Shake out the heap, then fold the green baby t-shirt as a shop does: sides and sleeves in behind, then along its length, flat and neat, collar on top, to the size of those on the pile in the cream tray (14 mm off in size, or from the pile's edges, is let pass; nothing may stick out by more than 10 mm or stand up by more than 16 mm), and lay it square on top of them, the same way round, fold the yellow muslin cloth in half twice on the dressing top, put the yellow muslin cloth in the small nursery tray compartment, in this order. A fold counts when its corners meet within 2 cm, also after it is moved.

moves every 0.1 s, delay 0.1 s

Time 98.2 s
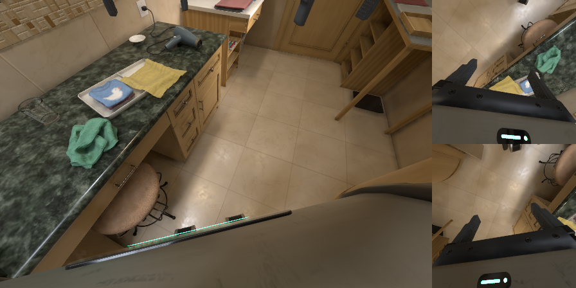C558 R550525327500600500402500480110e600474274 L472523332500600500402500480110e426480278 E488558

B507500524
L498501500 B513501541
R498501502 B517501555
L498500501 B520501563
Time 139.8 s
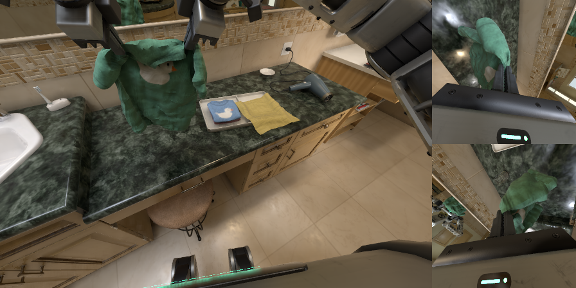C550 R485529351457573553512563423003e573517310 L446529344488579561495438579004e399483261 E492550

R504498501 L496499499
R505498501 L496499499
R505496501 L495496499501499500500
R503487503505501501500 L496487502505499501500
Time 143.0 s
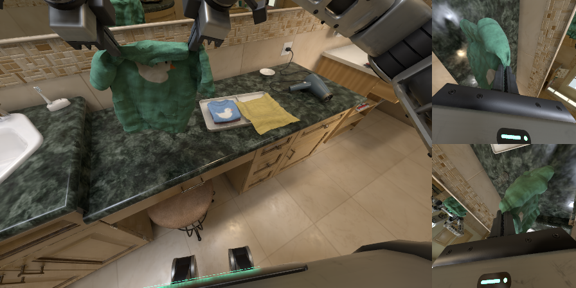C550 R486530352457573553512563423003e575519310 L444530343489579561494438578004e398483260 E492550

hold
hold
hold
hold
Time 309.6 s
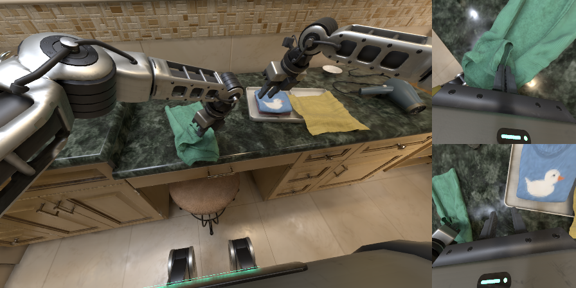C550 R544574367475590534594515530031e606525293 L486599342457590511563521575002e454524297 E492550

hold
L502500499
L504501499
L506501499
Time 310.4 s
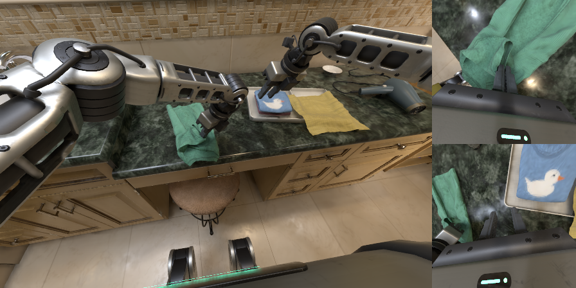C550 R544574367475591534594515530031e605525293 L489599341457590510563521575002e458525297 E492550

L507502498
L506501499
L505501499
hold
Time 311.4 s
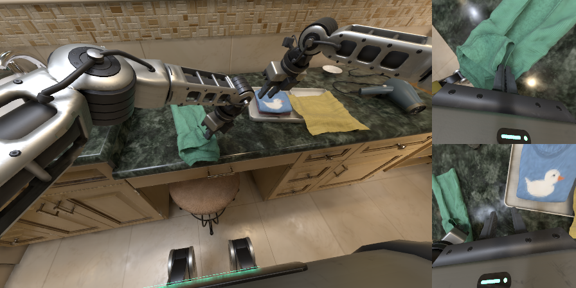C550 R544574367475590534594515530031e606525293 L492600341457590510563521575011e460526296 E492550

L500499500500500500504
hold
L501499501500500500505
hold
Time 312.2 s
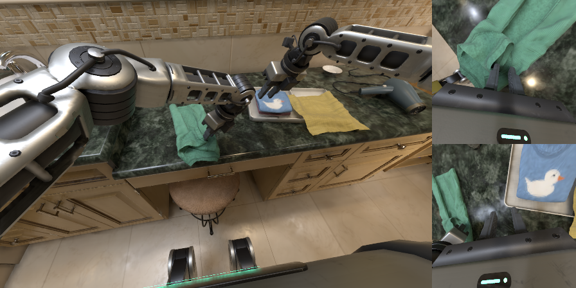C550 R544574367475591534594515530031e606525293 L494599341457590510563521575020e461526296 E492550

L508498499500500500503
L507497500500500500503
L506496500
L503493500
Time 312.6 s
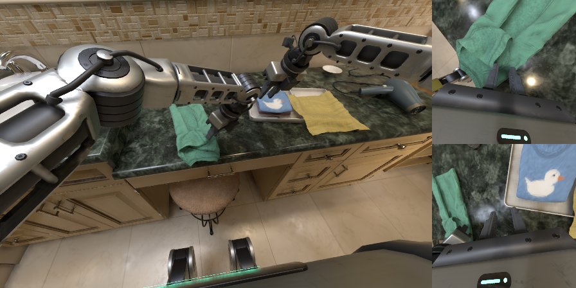C550 R544574367475590534594515530031e605525293 L497598341457590510563521575023e464526295 E492550

L501489500501500499500
L500485500501500498500
L501482500501500497500
L501481501501500497500
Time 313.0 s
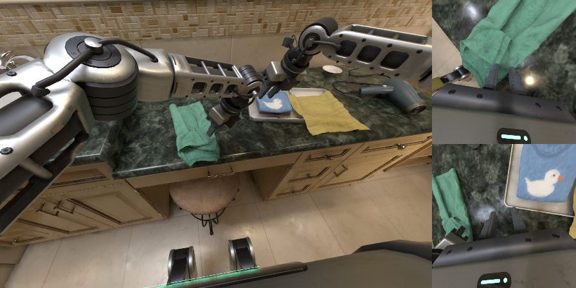C550 R544574367475590534594515530031e606525293 L497592341460591511563519575023e462522296 E492550

L501483501501501496500
L498486501501501496500
L495490501501501496503
L490492501502502495500
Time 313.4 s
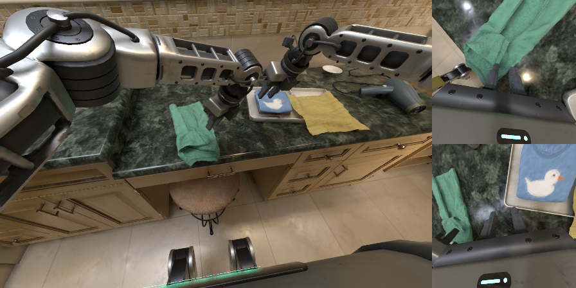C550 R544574367475590534594515530031e606525293 L496586341465593513565514574025e456517296 E492550

L484493502502504495500e472486500
L477493502502505495500
L473494502502506494500
L469494503502507494500
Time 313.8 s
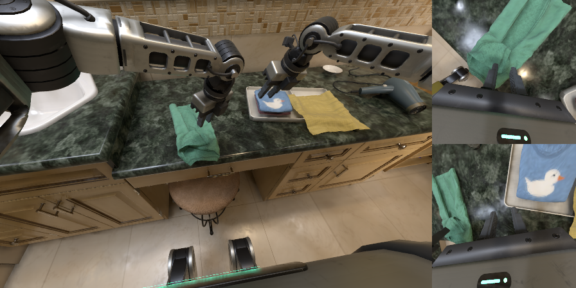C550 R544574367475590534594515530031e605525293 L487582342474595519571506570026e442511296 E492550

L466494503502507494500
L463494503502507494500
L461494503503508494503
L461495503503508494500
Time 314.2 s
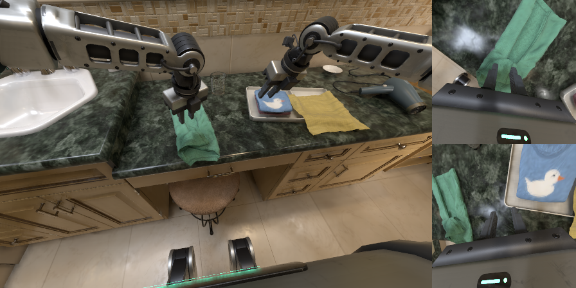C550 R544574367475590534594515530031e606525293 L472580343485596525579496561029e422508291 E492550

L462496503503508495500
L463496504503508496500
L464496503503508496500
L466496503503507496500
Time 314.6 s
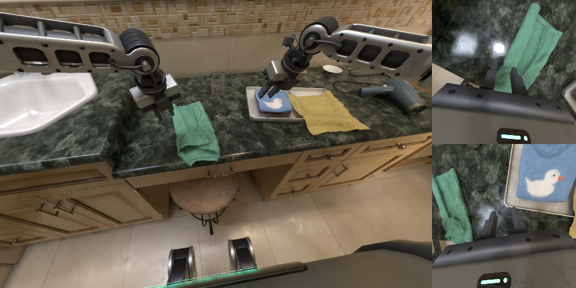C550 R544574367475590534594515530031e606525293 L456578345496595531585488551029e404510283 E492550

L470496502503506496500
L475497502503505497500e479500482
L480498502502504497500e485500486
L488498501e490502491
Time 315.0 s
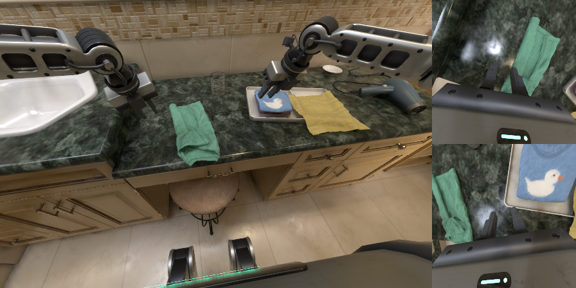C550 R544574367475590534594515530031e606525293 L445576346503594535588481543029e395510275 E492550

L495499501
L499500500
hold
R500500500500500500497
R494502501 L501502505502501501500
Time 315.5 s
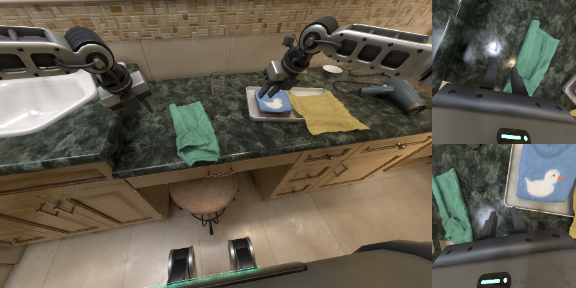C550 R544574367475590534594515530031e606525293 L443576346504594535588481543029e394511274 E492550

R485504503501500500493 L503504511503502502495
R477507505503499499500 L504506517504503503500
R472507507504498499489 L504506521505503504496
R468508508504498499500 L504507524506504505500
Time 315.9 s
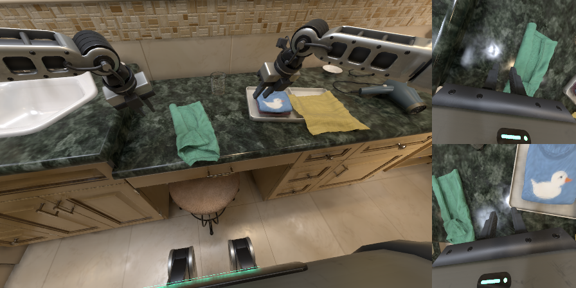C550 R537576368475590537594513532021e600526298 L445578351502592539590482539020e397512278 E492550

R465509509504499499495e478500515 L504508527507504505495
R462509509505498499500e475501516 L505509529507504506500
R460508509506498499496e472502516 L506509530507505506496
R460511509505498499500e469503516 L506509530508505506500
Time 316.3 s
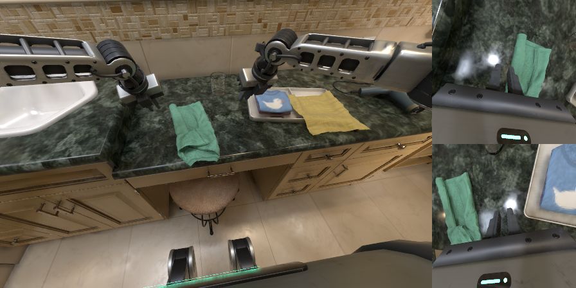C550 R522580372475587542593509535011e590527305 L447582363497588547594486532011e404515284 E492550

R460510510505498499497 L505509530508504507497
R461510509505498499500 L506509529507504507500
R462511508505499499500 L506510528507504506500
R465511508505499499500 L505510526507504506500
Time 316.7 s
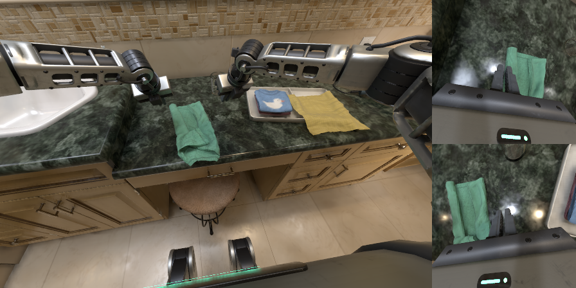C550 R505584376476585547592505538006e575529310 L449586375492582557597492525006e413520290 E492550

R467510508505498499494 L504509524506503506494
R472511507504499499500 L504509521505503505500
R477511505503499499500 L504509518504502504500
R483510504503499500500 L502509513503501503500
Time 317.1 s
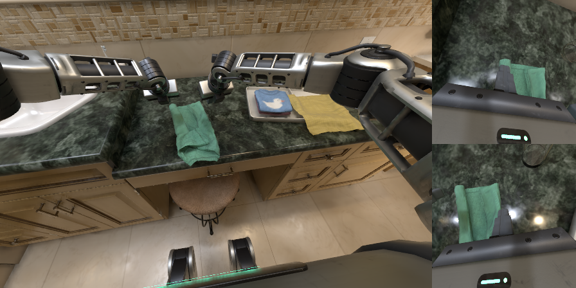C550 R491589379477582552592501540000e563532312 L451590385489576564598498520000e421525294 E492550

R489510502 L502509508502501502500
R495510501501500500500 L501510504
R498510501 L501510501
R500512500 L500510500
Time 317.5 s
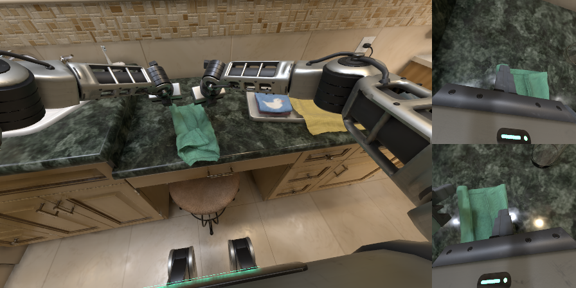C550 R487593380476581554591500540000e560535312 L452594388487575565598500519000e424528295 E492550

R500513500 L499511500e503504501
R500512500 L500512500e504504501
R500512500e497504500 L500511500
R500512500 L500510500
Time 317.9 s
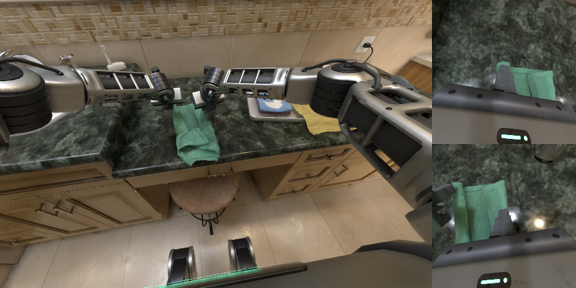C550 R487597380476581554591500540000e559537312 L452598388488575565598500519000e425529295 E492550

R500511500 L500510500
R500511500 L501510500
R500508500 L500507500
R500506500 L499506499
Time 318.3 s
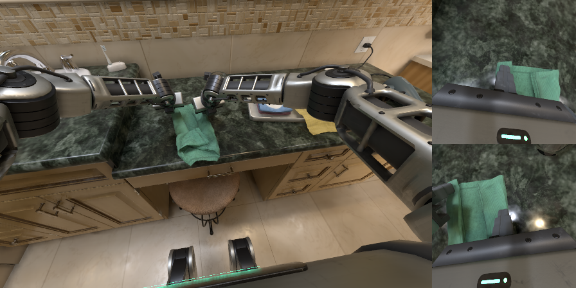C550 R487603380476581554591500540000e558540312 L452603389488575565598500519000e426532295 E492550

R501505500 L499505500
L499504500500500500500
R501504500
hold
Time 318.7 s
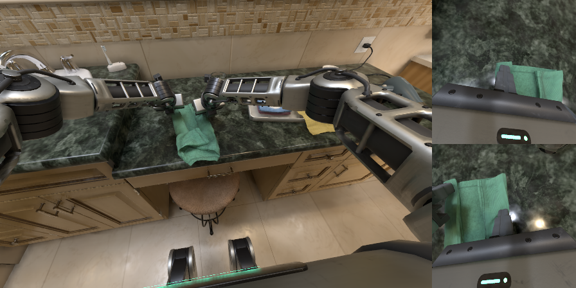C550 R487604381476581554591500540000e558540312 L452603389488574566598500518000e426533295 E492550

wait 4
R500499500 L499499500
R500494500 L499494500
R500489500 L500489500
R500485500 L500484500
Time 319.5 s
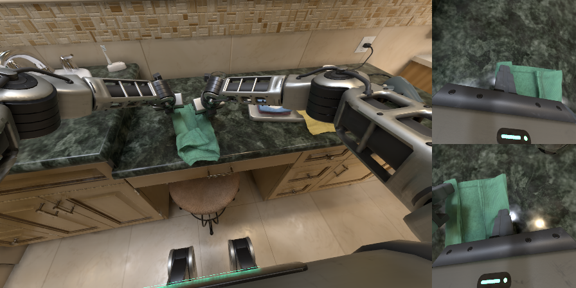C550 R487602380476581554591500540000e559539312 L452602388488574566598500518000e426531295 E492550

R500484500 L500484500
R500485500 L500486499
R503487498499500500500 L500488496499500500500
R507488496499500499500 L499489493
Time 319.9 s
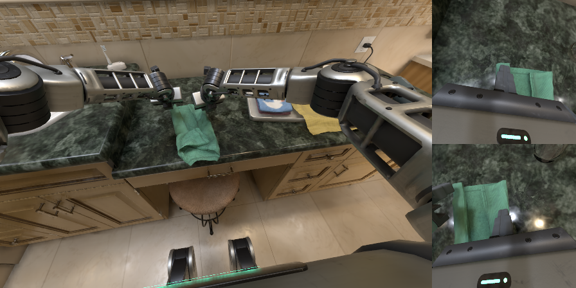C550 R487596380476581554591500541000e560535312 L452596388488574566598500518000e424527295 E492550

R512489494498500499500 L497490488498500500500
R516490491497500499500 L496491483497500500500
R520490489497500499500 L495491480496500499500
R521490488497500498500 L495492477495500499500
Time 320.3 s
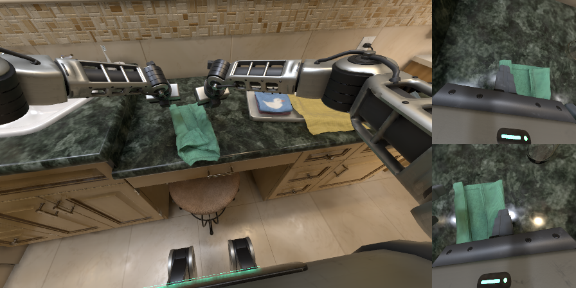C550 R493591377477583551591500540000e568532312 L450591382488577563598501518000e417522292 E492550

R522491488496500498500 L496493477495500499500
R520492489496500499500 L496494479496500499500
R517494490497500499500 L496495482496500499500
R513496492498500499500 L497495486
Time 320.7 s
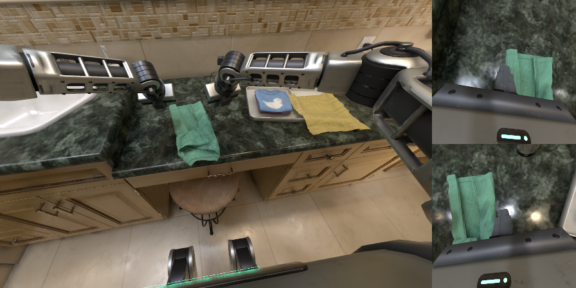C550 R502587372479586547591500540000e576529310 L448588373489581558598500518000e411518289 E492550

R508497496 L499498492498500500500
hold
L500500500
hold
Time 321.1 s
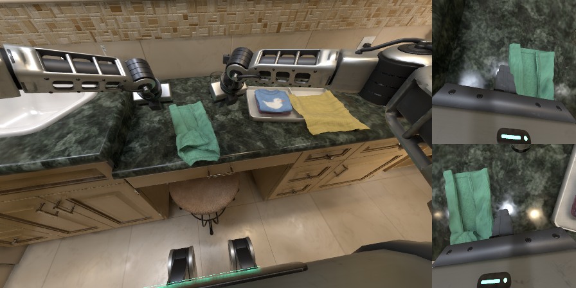C550 R505586370480586546591500540000e578529309 L448587370489582556598500518000e410517288 E492550

hold
R499501500498503501500 L500501500499497498500
R498501499496505502500 L501501499499495495500
R497501499495507504500 L503501497498493494500
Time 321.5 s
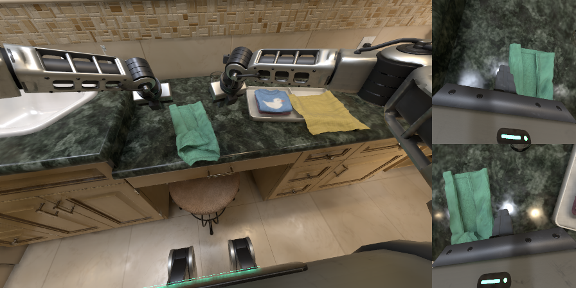C550 R504586370480587544593503537000e577529310 L448587370490583555598497522000e409518288 E492550

R498501499495508504500 L503501496498492493500e502500502
R498502499495509504500 L504501497497491493500e502499501
R497501499494510504510 L503501497497490492510e501502501
R496501498493511505506 L504502496497489492506
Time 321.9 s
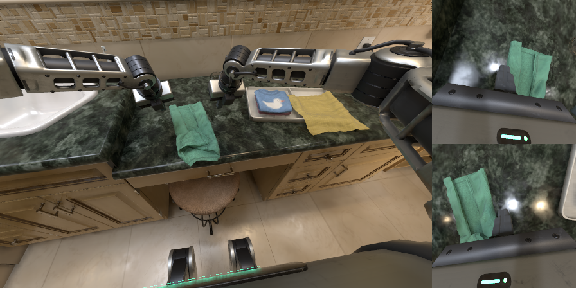C550 R503587370480590540597511524010e575530310 L450588368492586551593488535000e410518288 E492550

R496502498493512505497 L503502496497488491507
R496502498493512505500 L504501496496488491500
R497501498492513505500 L504501496496487491500
R497501498492514505500 L505502495496486491500
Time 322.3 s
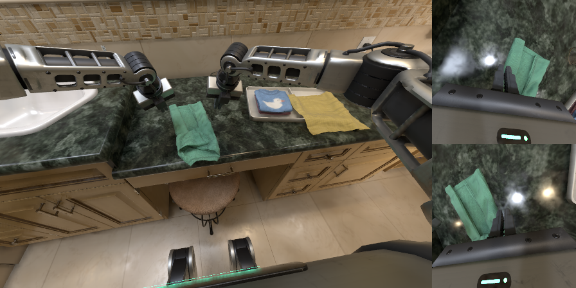C550 R502588369480592533598520504004e573531311 L451588366495589545583479552004e410519288 E492550

R496501499492514505504 L505501495495486491504
R495501498491514504500 L505501495495485491500
R496502498491515504500 L505502495495485491500
R495502498491516504500e490499502 L505502495495484491500
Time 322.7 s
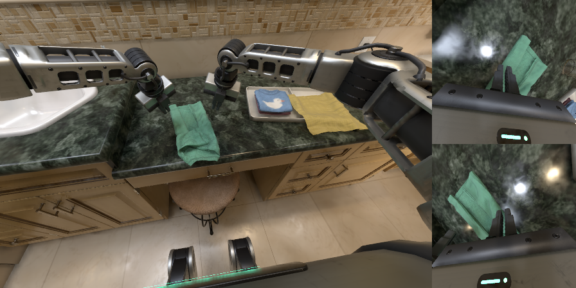C550 R500588368480595526595525480006e569532312 L453589364498593537566473570006e411521289 E492550

R496501498491516504503e491498502 L505501495494484491503e503501502
R496501498492515503500 L505501495494484492500e504500502
R496502498491515503500 L505501495494484492500e503499501
R495502498491516503500 L505502494494484493500e503501501
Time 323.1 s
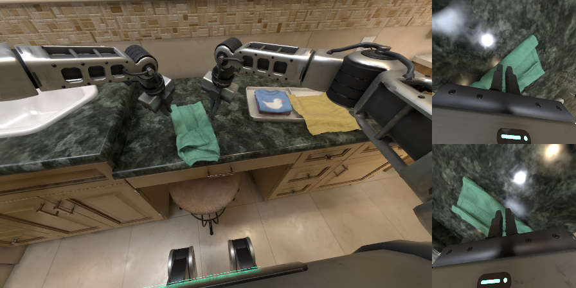C550 R498589367480596517586526455008e565532312 L456590362502596529543473586008e412521290 E492550

R495501498491516502500 L504501495494484493500
R496501498492515502500 L505501495494484493500
R496501498492515502503 L505501495494484494503
R496502498492515501500 L505502495494485495500
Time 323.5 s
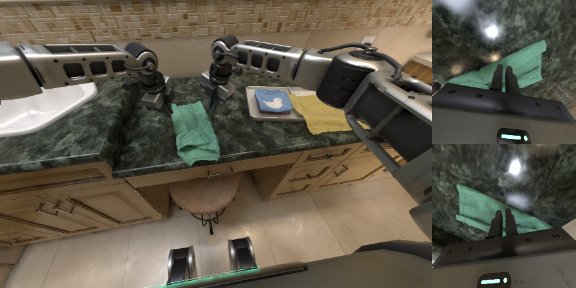C550 R496589366480597510572521434011e561532313 L458590360506598521519478596011e414522291 E492550

R496502498492514501500 L504502495494486495500
R496502498493513501500 L504502495494486495500
R497502498493513500500 L504501496494486496500
R497502498493512500500 L504501496494487496500
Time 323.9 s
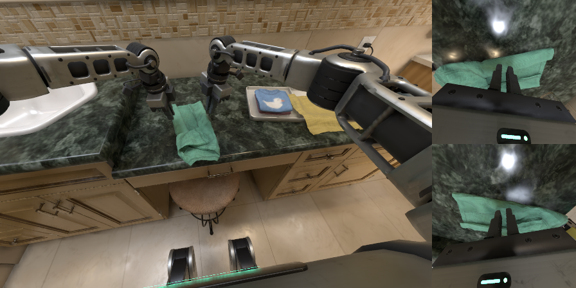C550 R494590366480598503556514419011e556533313 L459591358509599514496486599011e415523291 E492550

R497502499494511500500 L504502496495488497500
R498502499494511500500 L503502496495489497500
R497502499495510500503 L503502497496490497503
R497502499495508500500 L503502497496492498500
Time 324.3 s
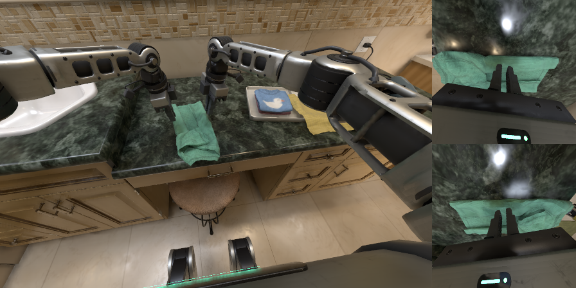C550 R493591365480598497542506410014e552534313 L461591356512599508479494598011e416524292 E492550

R498502499496507499500 L502502498496493499500
R499503499497506499500 L502502498497494499500
R499503499498505500500 L502502498498495499500
R499503499498503500500 L501502499499496499500
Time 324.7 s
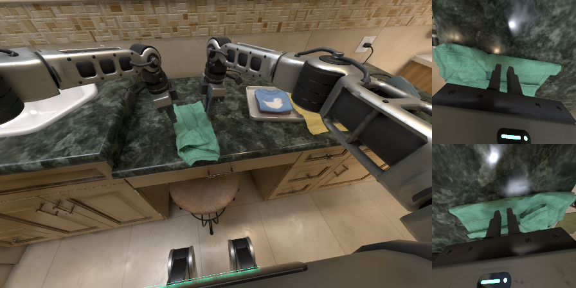C550 R493592365481598494534501406014e549534312 L462592355513599505470499595014e417525292 E492550

R499503500 L500502500
R499505500499501500500 L500504500
R500508500 L500507500
R501511500 L500511500499500500500
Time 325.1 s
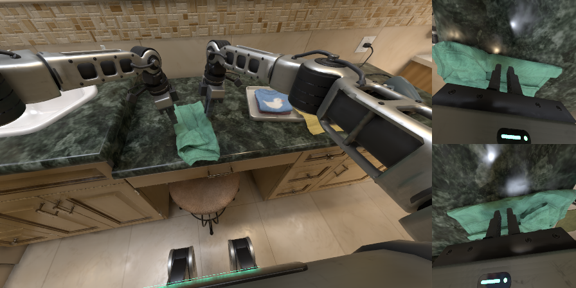C550 R492594364480598493532499405014e548535312 L462594355513599505468499595014e417526292 E492550

R500513501 L500514500
R500515501 L500516500500500500500
R500516500 L500516500
R500515500 L500515500
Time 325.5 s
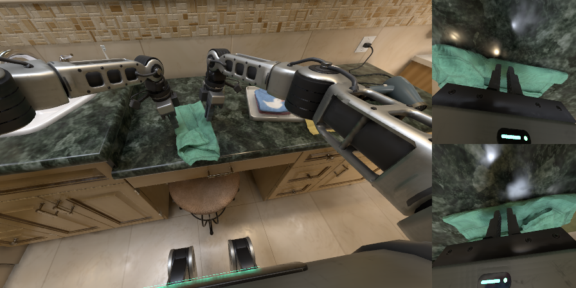C550 R492600365480598493532499405014e547538312 L462600355513599504468500595014e418529293 E492550

R500513500 L500513500
R500511499 L500510500
R500507500 L500507500
L500504500
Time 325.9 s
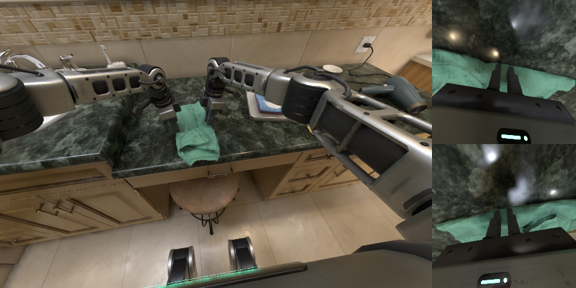C550 R492604365480598493532500405014e546541311 L462604355513599505468500595014e419532293 E492550

R500502500
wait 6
R501501500 L500502500
R501496500 L500497500
R500491501 L500492500
